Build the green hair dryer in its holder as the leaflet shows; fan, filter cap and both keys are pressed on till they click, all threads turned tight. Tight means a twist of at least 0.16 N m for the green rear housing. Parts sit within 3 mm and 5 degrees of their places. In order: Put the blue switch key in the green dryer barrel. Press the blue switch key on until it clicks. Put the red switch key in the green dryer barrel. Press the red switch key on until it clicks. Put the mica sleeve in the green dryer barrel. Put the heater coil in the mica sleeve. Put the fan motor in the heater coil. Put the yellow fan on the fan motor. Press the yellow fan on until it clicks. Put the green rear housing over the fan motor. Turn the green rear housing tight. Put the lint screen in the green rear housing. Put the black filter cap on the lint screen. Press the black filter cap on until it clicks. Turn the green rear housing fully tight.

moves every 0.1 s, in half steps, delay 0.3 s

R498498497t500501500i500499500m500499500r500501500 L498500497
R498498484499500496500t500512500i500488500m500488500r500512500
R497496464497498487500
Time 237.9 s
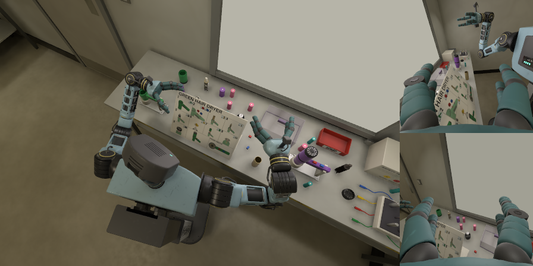C566 R563664338502507600600504498112t519434631i519566631m481566631r481434631e574735281 L467698390587507451451510413111t519566631i519434631m481434631r481566631e393743364

R496494437494498477500t500511500i500489500m500489500r500511500
R497492411491496466500t500510499i500490499m500490499r500510499
R498490393491496459500t500511500i500490500m500490500r500510500e517464466
R499490382490496455500t500511500i500489500m500489500r500511500e515460445
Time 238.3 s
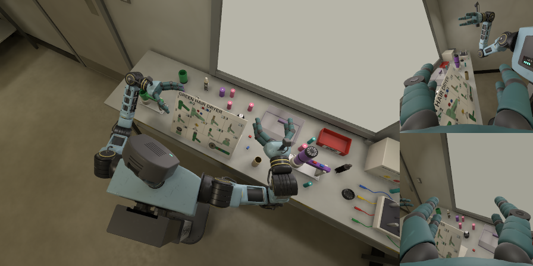C566 R563663335501508600600501499095t519445631i519556632m481556632r481444632e574734281 L467698390587507451451510413111t519566631i519434631m481434631r481566631e393743364

R498490377489496453500t500512500i500489500m500489500r500511500e512458427 L499498498
R498490377486496453500t500512500i500489500m500489500r500511500e510456429
R500500386484494454500t500512500i500489500m500489500r500511500e504462434
R505516399480492455500t500512500i500489500m500489500r500511500e494480434
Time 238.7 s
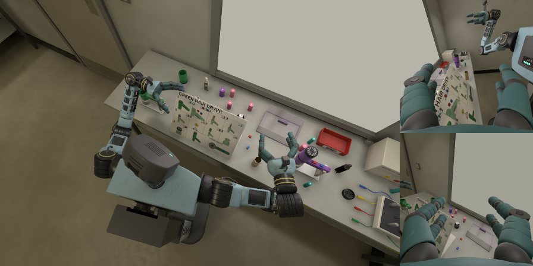C566 R563662318502513599598478501072t519457631i519545631m481545631r481455631e577730277 L467698389587507451451510413111t519566631i519434631m481434631r481566631e393743364

R515546438474490467500t500512500i500488500m500488500r500512500e476516430
R526576485470490481500t500505500i500488500m500488500r500512500e455548429
R532596531468492497500t500505500i500494500m500494500r500506500e438568427
R535602561469492509500i500494500m500494500r500506500e427566420
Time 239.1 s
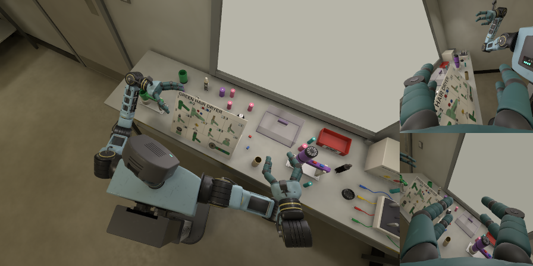C566 R564663300503521598589455507045t519471631i519533632m481533632r481467632e577724266 L467698389587507451451510413111t519566631i519434631m481434631r481566631e393743364

R535604577472494517500t500505499i500494498m500494498r500506498e425548417
R534602583474496518500t500510497i500486496m500486496r500514496e436530428
R532602584475496520500t500501500i500499500m500499500r500501500e455516452
R534602585475496520500t500498501r500498501e475504471
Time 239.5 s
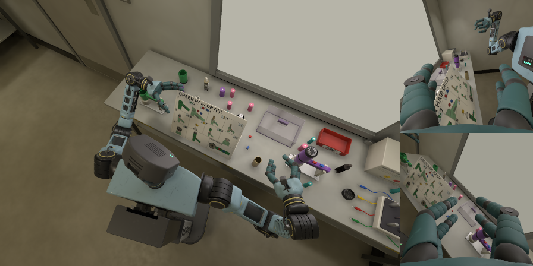C566 R569679305498538593587456520030t519478631i519524632m481524632r481476632e569733254 L467698390587507451451510413111t519566631i519434631m481434631r481566631e393743364

R533604588475496520500
R533604588475498520500
R533604588475498520500t500499500i500501500m500501500
R533602588475498520500
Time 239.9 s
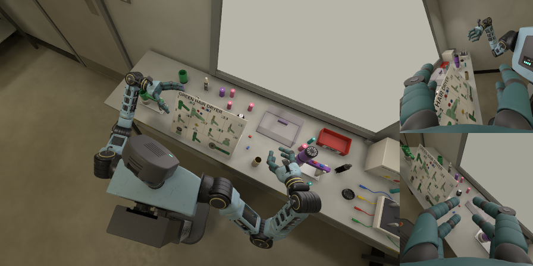C566 R575696319490550586591469528023t519480631i519520631m481520631r481480631e560737245 L467698389587507451451510413111t519566631i519434631m481434631r481566631e393743364

R530604588475498517500
R523604588477498516500
R516606589480498513500
R508608588484498512500
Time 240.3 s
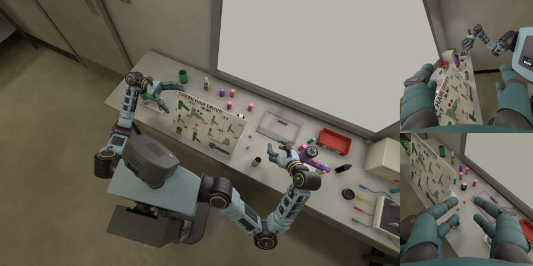C566 R581713333482560578593485534026t519479631i519521631m481521631r481479631e561734244 L467698390587507451451510413111t519566631i519434631m481434631r481566631e393743364

R498608588489498509500
R488608585492500506500
R480608584
R471608583
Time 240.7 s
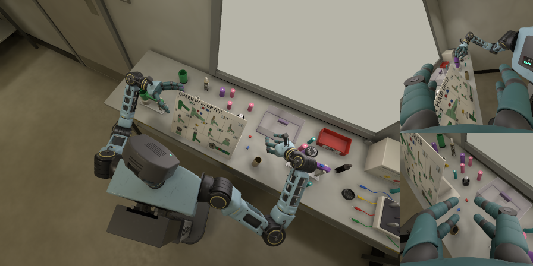C566 R584731348474566570593497537026t519479631i519521631m481521631r481479631e567730248 L467698390587507452451510413111t519566631i519434631m481434631r481566631e393743364

R466608583
R463606582499500498500
R461604581
R466602577
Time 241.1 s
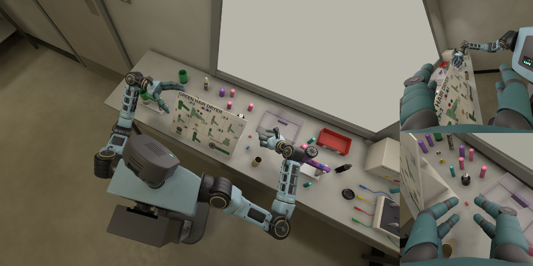C566 R582749362473568568593500537026t519479631i519521631m481521631r481479631e571727253 L467698390587507452451510413111t519566631i519434631m481434631r481566631e393743364

R474588564
R483570549
R487544533502502499500
R491522517
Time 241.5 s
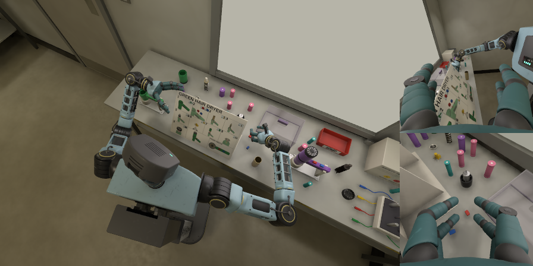C566 R576767376472568567593501538026t519479631i519521631m481521631r481479631e577721262 L467698390587507452451510413111t519566631i519434631m481434631r481566631e393743364

hold
hold
hold
hold
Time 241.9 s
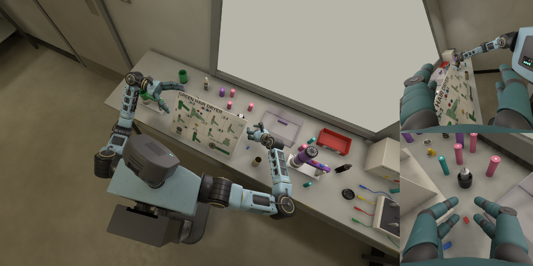C566 R574774382473568568593500537026t519479631i519521631m481521631r481479631e579723269 L467698390587507451451510413111t519566631i519434631m481434631r481566631e393743364

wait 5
R498496497
R496496495
hold
hold
hold
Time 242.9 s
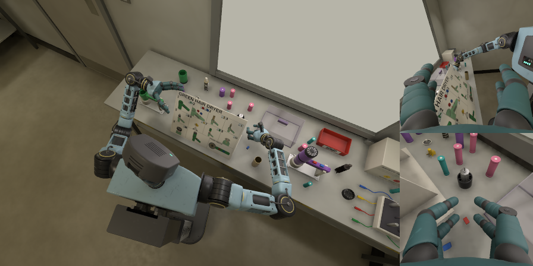C566 R574774382473568568593500537026t519479631i519521631m481521631r481479631e579723269 L467698390587507451451510413111t519566631i519434631m481434631r481566631e393743364

R499494496t500499500i500501500m500501500r500499500
R503476488496494498500t500497500i500503500m500503500r500497500
R508456474494488495500
R510436457488476491500
R505432445483468488500
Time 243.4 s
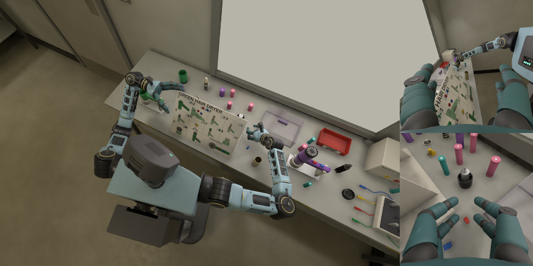C566 R574774381473568568593500537027t519479631i519521631m481521631r481478631e579723269 L467698390587507451451510413111t519566631i519434631m481434631r481566631e393743364

R493448439479460486500
R480478439478458484500
R467520445479458486500
R456550450479462486500e507478515
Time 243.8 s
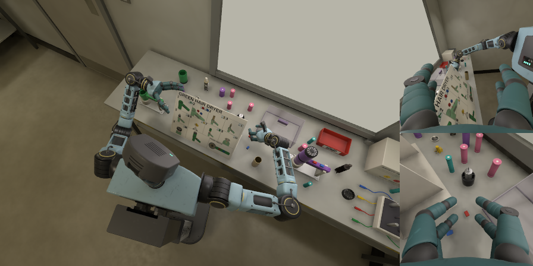C566 R575766376469573561589499546032t519476631i519524631m481524631r481476631e581715267 L467698390587507451451510413111t519566631i519434631m481434631r481566631e393743364

R456562460483468488500e504494515
R462556471488476491500e501508514
R476536483494486495500
hold
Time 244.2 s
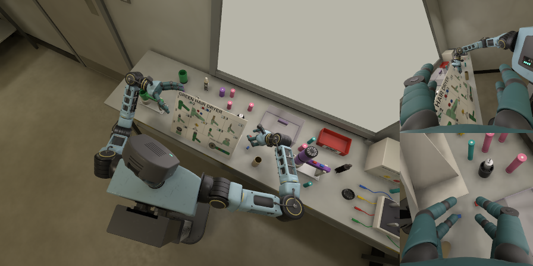C566 R571767367463582544576499565032t519476631i519524631m481524631r481476631e581711267 L467698390587507451451510413111t519566631i519434631m481434631r481566631e393743364

hold
R496500495
hold
hold
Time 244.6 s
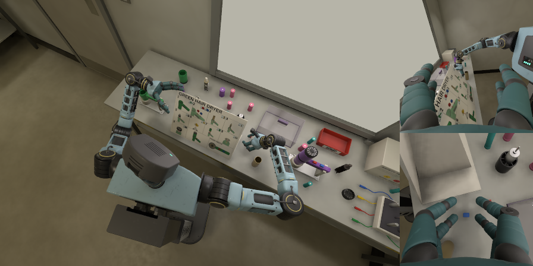C566 R566774364462586536568500573032t519476631i519524631m481524631r481476631e582712269 L467698390587507451451510413111t519566631i519434631m481434631r481566631e393743364

hold
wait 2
R500516497
R500534497500502500500
R499552498
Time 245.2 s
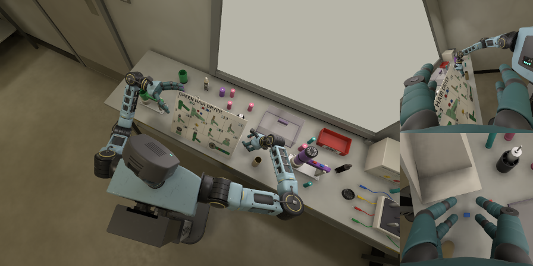C566 R566775363462586535568500573032t519476631i519524631m481524631r481476631e582712269 L467698390587507451451510413111t519566631i519434631m481434631r481566631e393743364

R499558498
R499554498
R499544498
R499532498
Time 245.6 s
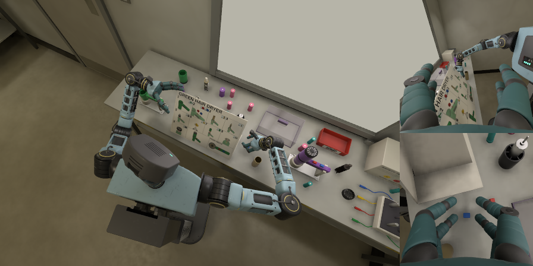C566 R567781363462586535569500573032t519476631i519524631m481524631r481476631e581715269 L467698390587507451451510413111t519566631i519434631m481434631r481566631e393743364

R498524497
hold
R499506498
hold
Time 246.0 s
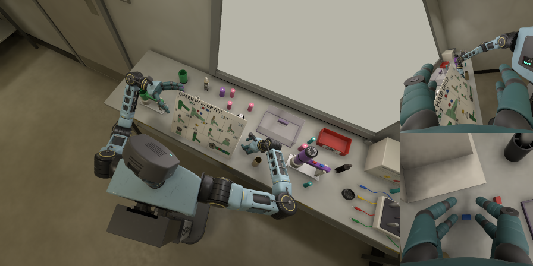C566 R567788363462586535569500573032t519476631i519524631m481524631r481476631e579722270 L467698390587507451451510413111t519566631i519434631m481434631r481566631e393743364

hold
hold
Rt500506500i500494500m500494500r500506500
Rt500505499i500495499m500495499r500505499
Rt500515495i500478492m500478492r500522492
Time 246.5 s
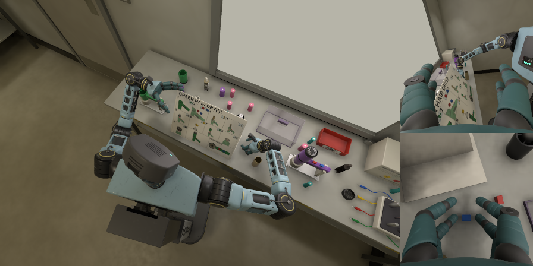C566 R567790363463586536569500573032t519476631i519524631m481524631r481476631e579723270 L467698390587507451451510413111t519566631i519434631m481434631r481566631e393743364

Rt500505500i500495500m500495500r500505500
Ri500498501m500498501r500503501
Rt500500503i500502504m500505502r500496502
Rt500505498i500492497m500490496r500510496
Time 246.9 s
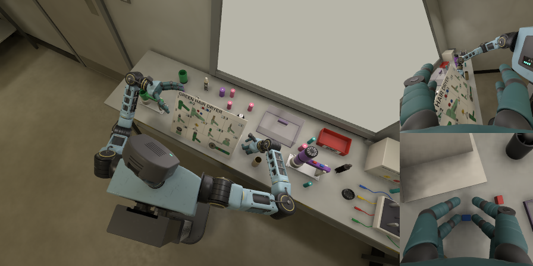C566 R567790363463586536569500573012t519485629i519513628m481515629r481485629e579723270 L467698390587507451451510413111t519566631i519434631m481434631r481566631e393743364

Rt500518491i500473485m500472485r500528485
Rt500527483i500462472m500459472r500541472
Rt500519489i500473481m500464478r500536477
Rt500512494i500483489m500471484r500529484
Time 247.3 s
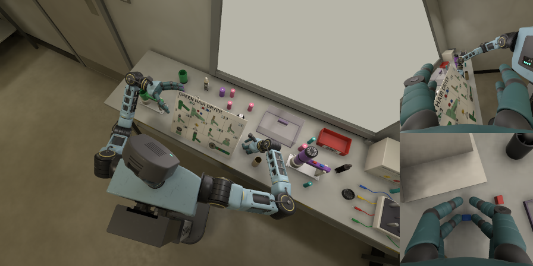C566 R567790363463586536569500573005t519488630i519510629m481515630r481485630e579723270 L467698390587507451451510413111t519566631i519434631m481434631r481566631e393743364

Rt500505498i500492496m500479491r500520491
Rt500499501i500501500m500488496r500511496
Rt500493503i500509504m500497500r500503500
Ri500508503
Rm500496499r500504499
Rt500505497i500493496m500485494r500515494
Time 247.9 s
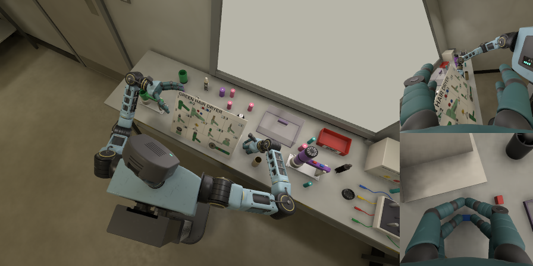C566 R567790363463586536569500573000t519492628i519505627m481515630r481486630e579723270 L467698390587507451451510413111t519566631i519434631m481434631r481566631e393743364

Rt500514494i500481490m500475488r500525488
Rt500518490i500475485m500469482r500531482
Rt500513493i500481488m500469482r500531482
Rt500507496i500489494m500477488r500523488
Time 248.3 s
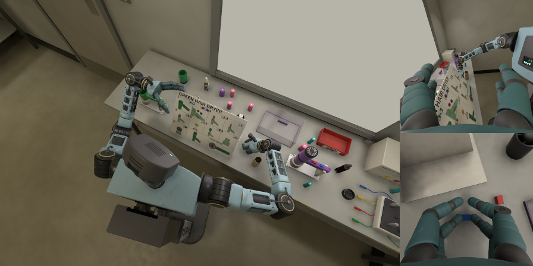C566 R567790363463586536569500573002t519489629i519508628m481515631r481485631e579723270 L467698390587507451451510413111t519566631i519434631m481434631r481566631e393743364

Rt500500501i500499499m500486494r500514494
Rt500493503i500508504m500496499r500504499
Rt500493503i500509504m500496499r500504499
Rm500496499
Rt500504498i500495497m500486494r500514494
Rt500514494i500481490m500475488r500525488
Rt500519490i500474484m500468482r500531482
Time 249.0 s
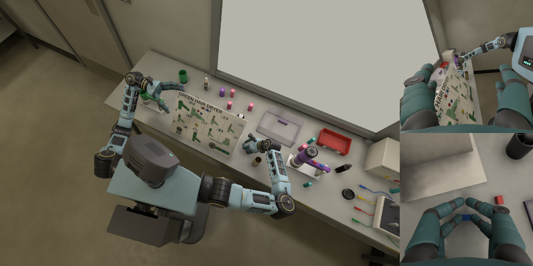C566 R567790363463586536569500573004t519488630i519508628m481515631r481485631e579723270 L467698390587507451451510413111t519566631i519434631m481434631r481566631e393743364

Rt500514493i500480488m500469482r500531482
Rt500507496i500490494m500477488r500524488
Rt500501500i500499500m500486494r500514494
Rt500493503i500509504m500496499r500505499
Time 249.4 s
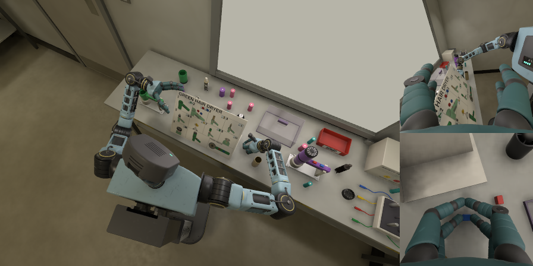C566 R567790363463586536569500573000t519493627i519503626m481514630r481486631e579723270 L467698390587507451451510413111t519566631i519434631m481434631r481566631e393743364

Ri500509504m500497499r500504499
Rm500496499
Rt500504498i500495497m500486494r500514494
Rt500513494i500482490m500476488r500524488
Rt500518491i500475485m500469483r500531483
Rt500513493i500480488m500470483r500530482
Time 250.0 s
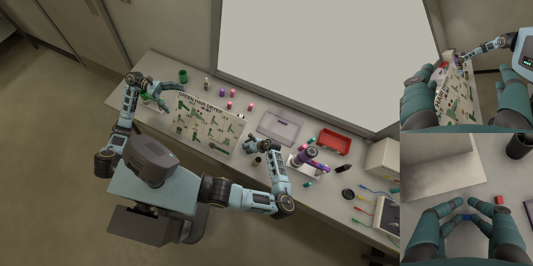C566 R567789363463586536569500573008t519487630i519511629m481515631r481485631e579723270 L467698390587507451451510413111t519566631i519434631m481434631r481566631e393743364

Rt500506497i500490495m500478489r500522489
Rt500499501i500500501m500487495r500513495
Rt500493503i500509504m500497499r500503499
hold
hold
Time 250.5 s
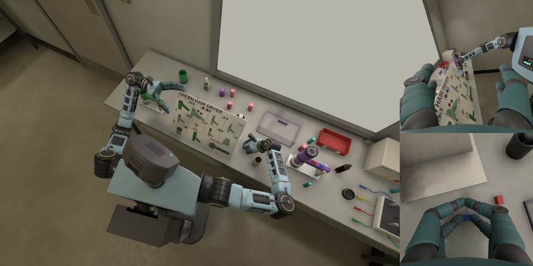C566 R567790363463586536569500573000t519492627i519503626m481514630r481486631e579723270 L467698390587507451451510413111t519566631i519434631m481434631r481566631e393743364

Rt500505498i500494497m500486494r500514494
Rt500514494i500481490m500475488r500525488
Rt500519490i500473484m500467481r500533481
Rt500514492i500480487m500469482r500531481
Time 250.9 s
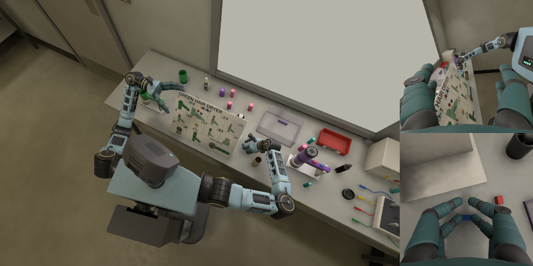C566 R567790363463586536569500573009t519486630i519511629m481515631r481485631e579723270 L467698390587507451451510413111t519566631i519434631m481434631r481566631e393743364

Rt500507496i500489494m500476488r500524488
Rt500501500i500499499m500485494r500515494
Rt500494502i500508503m500495498r500505498
Rt500493503i500510504m500496499r500504499
Rt500494502i500508503m500496499
Rt500504498i500494497m500486494r500514494
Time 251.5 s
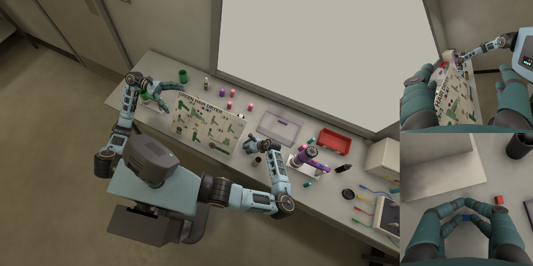C566 R567790363463586536569500573000t519492628i519504626m481514631r481486631e579723270 L467698390587507451451510413111t519566631i519434631m481434631r481566631e393743364

Rt500514493i500480489m500474487r500526487
Rt500521489i500471482m500465479r500535479
Rt500516491i500478485m500466479r500534479
Rt500509496i500487493m500473486r500527486
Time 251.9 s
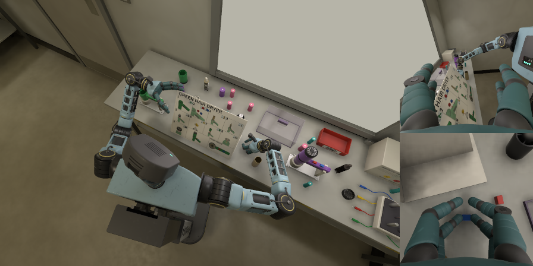C566 R567790363463586536569500573004t519489629i519508628m481515631r481485631e579723270 L467698390587507451451510413111t519566631i519434631m481434631r481566631e393743364

R499486498t500502499i500496498m500482492r500518492 L496500505501496502500t500488500i500512500m500512500r500488500
R502464499t500496502i500505502m500492497r500508497 L499500516499492506500
R516442505500502500500t500493503i500510504m500497499r500504499 L502500532497482510500t500489500i500511500m500511500r500489500
R541426514500506500500 L503502546498474514500t500489499i500510499m500510499r500490499
R554414514500508500500t500500501i500501501m500491497r500509497 L506502559498468517500t500489500i500511500m500511500r500489500
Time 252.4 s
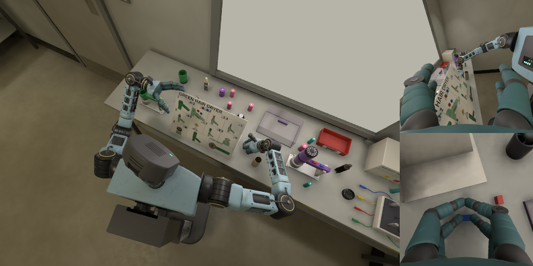C566 R567789363463586536569500573000t519492627i519503626m481514630r481486631e579723270 L467698390587507452451510413111t519564631i519436631m481436631r481564631e393743364

R555398505500508500500t500511495i500485493m500478490r500522490 L506502566498464520500t500489500i500511500m500511500r500489500
R531394491500506500500t500520490i500472483m500467481r500533480e509450485 L506502566495464519500t500488500i500512500m500512500r500488500
R502400476t500517490m500467480r500533479e499482473 L504500558496468518500t500488500i500512500m500512500r500488500
R477408464500502500500t500510495i500485491m500472485r500528484 L504500550497472515500t500488500i500511500m500511500r500489500
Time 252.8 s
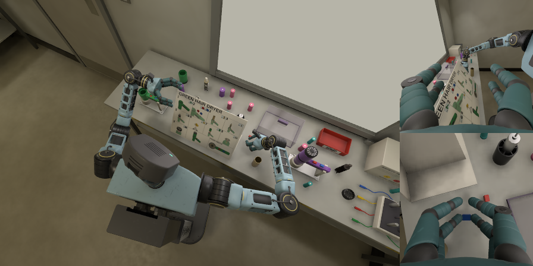C566 R572779365463586537571500571009t519486630i519511629m481515631r481485631e581717270 L468699397592513462461506408081t519548631i519450631m481450631r481550631e391741366

R466408453t500503499i500494497m500480491r500519491 L505500552498472517500t500488500i500512500m500512500r500488500
R458398446500502500500t500497501i500504501m500490496r500510496 L507502558498468517500t500489500i500512500m500512500r500488500
R450392445t500492503i500510504m500496499r500503499 L508502565498464520500t500495500i500511500m500511500r500489500
R436390451499504498500 L508502569496462521500t500496500i500505500m500505500r500495500
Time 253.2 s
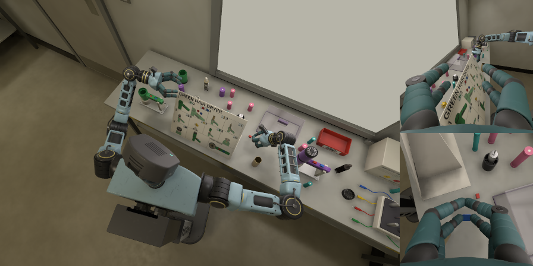C566 R575762363464586537572500569000t519493627i519503626m481514631r481486631e581713267 L470699408595523479478500402054t519534631i519463631m481463631r481537631e389737368

R420396466t500499501i500502501m500491497r500509497 L507502571496460521500i500502499m500502499r500498499
R401408486498506501500t500510495i500486493m500479490r500521490 L508502572496460521500t500493499i500507498m500507498r500493498
R389422513498506501500t500520490i500473484m500468481r500532481 L510502571497460522500t500499500i500501500m500501500r500499500
R387430540498508501500t500518490i500474483m500466479r500534479 L510502571497462522500i500501500m500501500r500499500e522460521
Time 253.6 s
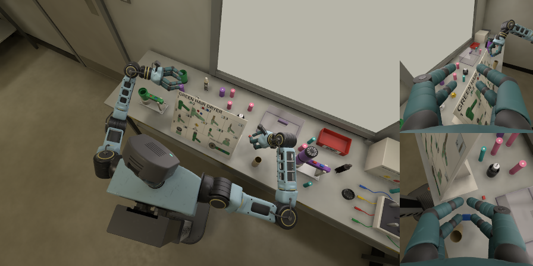C566 R567745355465586538573499568007t519487630i519510628m481515631r481485631e577721261 L472700418594533496496497400034t519525631i519475631m481475631r481525631e389731371

R395436564500510503500t500511494i500484490m500471483r500530483 L510502571497462522500
R410436583501512502500t500504498i500493496m500479490r500521490 L510502571496460521500
R423438596501512502500t500498501i500502501m500488495r500512495e493306582 L508502569498460520500
R432438604501514502500t500493503i500510504m500497499r500503499 L508500565498462520500
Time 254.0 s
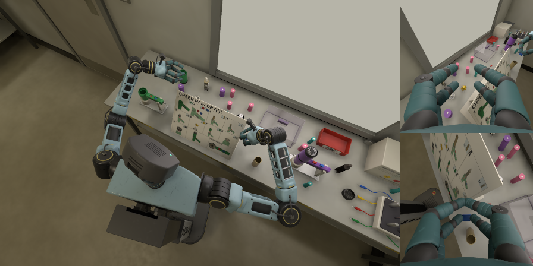C566 R551731356467586539576499565000t519493627i519503625m481514630r481486630e581713265 L474701431588544515518496402028t519522631i519477631m481477631r481523631e390725375

R434438610502514503500t500493503r500504499 L507500555499468518500
R433438613504512502500t500499501i500502501m500491497r500509497 L506500543498476514500
R435438612504512502500t500511495i500486493m500478490r500522490 L505500529500484510500
R435440609504512502500t500520489i500472483m500466480r500534480e437432605 L501500514499490506500
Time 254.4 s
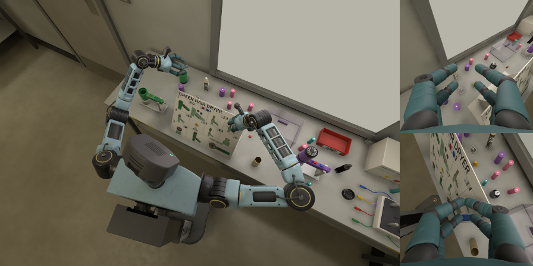C566 R538721371470587540580500560000t519490628i519505627m481515631r481485631e581682278 L476702443578555532539498408029t519523631i519477631m481477631r481523631e395718378

R441448597504512502500t500519489i500473482m500465477r500535477e441454594
R453458577t500512494i500482489m500469482r500531482
R468470550503506500500t500505498i500491495m500478489r500523489
R484482528503504500500t500499501i500501500m500487495r500514495
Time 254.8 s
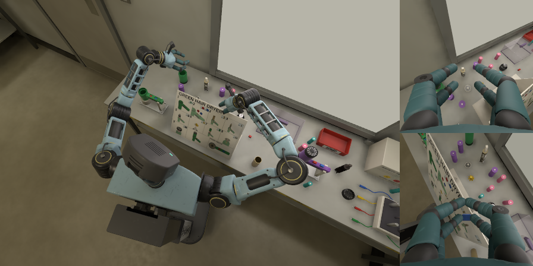C566 R529711390473587542584500554000t519493627i519504626m481514631r481486631e572663295 L477702449570560539549500413029t519523631i519477631m481477631r481523631e398713379

Rt500492503i500510504m500497499r500504499
R498496501
Rr500504498
Rt500505498i500493497m500485494r500515494
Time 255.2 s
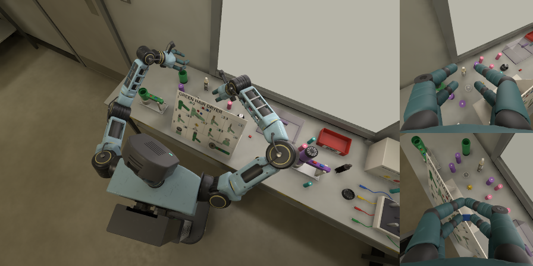C566 R522706401474586543586500551000t519492628i519504626m481514631r481486631e565659305 L477702450569560540550500414029t519523631i519477631m481477631r481523631e399713379

Rt500516493i500478488m500472486r500527486
Rt500524486i500467477m500462474r500538474
R500500497t500517490i500476483m500464476r500536476
Rt500510494i500485490m500471483r500529483 L499496496
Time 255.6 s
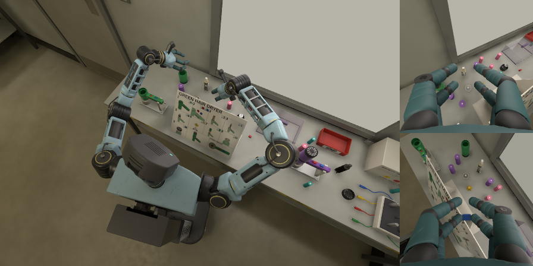C566 R522706401474586544586500550009t519486630i519511629m481515631r481485631e565659305 L477702450569560540550500413029t519523631i519477631m481477631r481523631e399713379

Rt500504498i500494496m500479490r500521490
Rt500497501i500503501m500489495r500512495
Rt500492503i500511504m500497499r500503499
Rr500504499 L498500497
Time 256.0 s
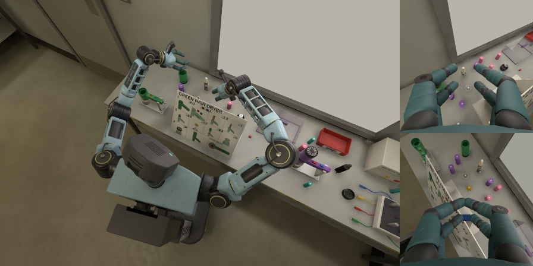C566 R523706401474586544586500550000t519493627i519503625m481514630r481486631e565659305 L477702449569560540550500413029t519523631i519477631m481477631r481523631e399713379

Rt500499501i500502501m500490496r500510496
Rt500513495i500483491m500475488r500525488
Rt500524487i500467478m500462475r500538474 B500502499
Rt500523486i500468476m500459471r500541470 B502508497
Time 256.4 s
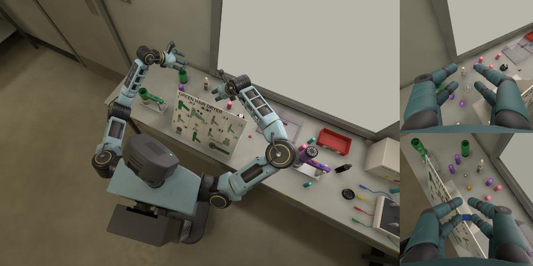C566 R523706401474586544586500550010t519486629i519511628m481515631r481485631e565659305 L477702449569560540550500413029t519523631i519477631m481477631r481523631e399712379

R499498498t500515491i500478485m500464477r500536476 B505517493
Rt500509495i500487492m500471484r500528484 B508528489
Rt500503498i500495497m500480490r500520490 B510538485
Rt500496502i500504502m500489496r500511496 B512547482
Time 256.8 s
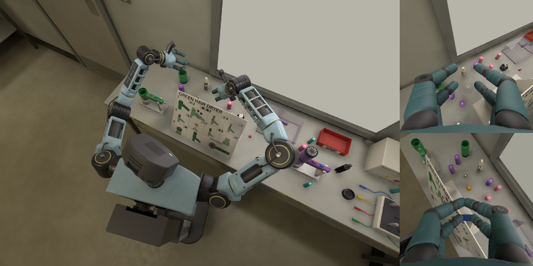C566 R522706401474586545587500550000t519493627i519502625m481514630r481487630e564659305 L477702450569560540550500413029t519523631i519477631m481477631r481523631e398713380

Rt500492503i500512504m500497499r500503499 B514553479
Ri500511504 B516559476
Rt500502499i500499499m500486494r500514494 B518563474
Rt500515493i500480490m500473486r500527486 B518566473
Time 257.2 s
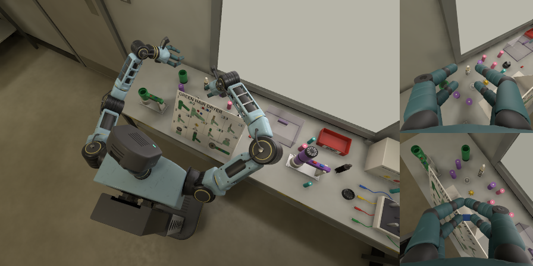C566 R512706407477586546589500546000t519490628i519504626m481515631r481486631e552659309 L469702458571560536546500411029t519523631i519477631m481477631r481523631e388713390

Rt500525486i500466477m500461473r500540473 B518567473
Rt500522487i500470477m500459470r500541470 B518566474
Rt500515491i500478484m500464476r500536475 B518563475
Rt500509495i500487491m500471483r500529483 L500498497 B516559476
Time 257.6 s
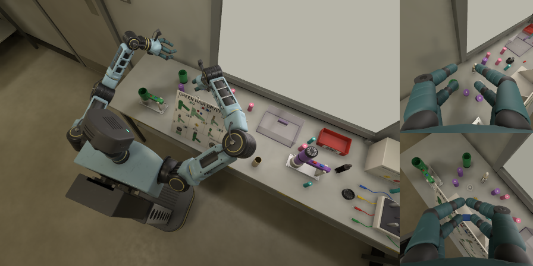C566 R498706417480586547592500539000t519493627i519504625m481514630r481486631e530659315 L459702470574560531539500408029t519523631i519477631m481477631r481523631e374713408

Rt500503499i500495497m500479490r500521490 B514553478
Rt500496502i500504502m500488496r500511496 B512546482
Rt500491504i500512505m500497499r500503499 B510537486
Rt500492503i500511504m500496499 B507528489
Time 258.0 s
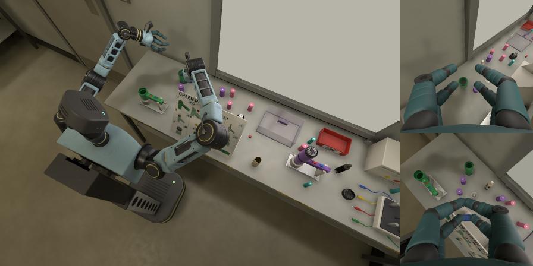C566 R484706428484586549595500532000t519492627i519503625m481514630r481486630e509659324 L449702484576560525532500405029t519523631i519477631m481477631r481523631e359713428

Rt500502499i500499499m500486494r500514494 B505517493
Rt500515493i500481489m500473486r500527486 B502507497
Rt500525486i500467477m500462474r500539474
Rt500521487i500471478m500460471r500540471
